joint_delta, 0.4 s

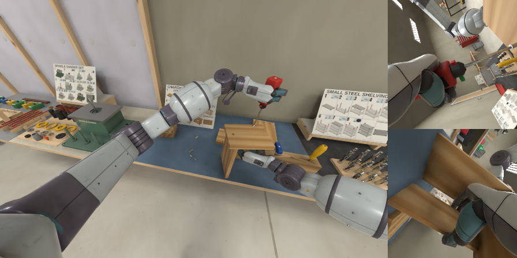R joints 78 61 -88 107 -116 -21 89, 742 -147 923, 97 25 0, -25 97 -2, 74, tips 21 8 153, 30 102 154, 6 102 154. L joints 87 16 -54 81 -50 51 35, 784 -231 1200, 48 -87 -9, 87 49 -11, 0, tips 13 -57 141, 27 -38 131, 7 -45 98. Torso joints 473. Base. Head 13 41. Camera 200 19 1442, 74 17 -65, 22 -98 0

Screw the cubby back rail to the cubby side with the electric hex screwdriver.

R493501511503513505484485t502543493i500473495m500487498 L491499510507502490488500t504482492i499504497m501506495 B500500500
